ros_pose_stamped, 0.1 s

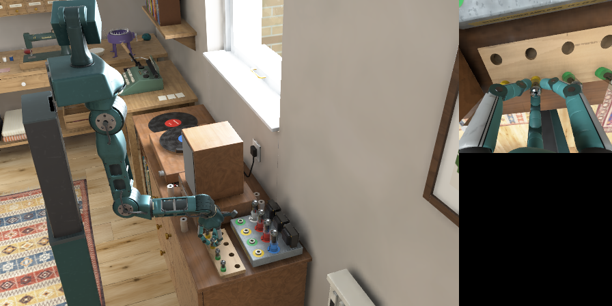R 403 -34 43, 1 0 -100, -67 -74 0, 18, tips 0 -17 154, 16 9 153, -14 8 154. Base. Camera -38 -1359 1295, 31 79 -52, 92 -38 -2
pose: {position: {x: 0.4031, y: -0.0339, z: 0.0428}, orientation: {x: -0.934, y: 0.357, z: -0.003, w: 0.001}}
gripper: {position: 0.0176}
thumb: {thumb_x: 0.0000, thumb_y: -0.0169, thumb_z: 0.1535}
index: {index_x: 0.0156, index_y: 0.0090, index_z: 0.1534}
middle: {middle_x: -0.0142, middle_y: 0.0082, middle_z: 0.1539}
base: {forward: 0.0000, left: 0.0000, turn_left: 0.000}

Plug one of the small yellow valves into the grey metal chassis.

pose: {position: {x: 0.4029, y: -0.0340, z: 0.0432}, orientation: {x: -0.934, y: 0.357, z: -0.003, w: 0.001}}
gripper: {position: 0.0000}
thumb: {thumb_x: 0.0000, thumb_y: 0.0051, thumb_z: 0.1405}
index: {index_x: -0.0114, index_y: -0.0070, index_z: 0.1344}
middle: {middle_x: 0.0138, middle_y: -0.0078, middle_z: 0.1329}
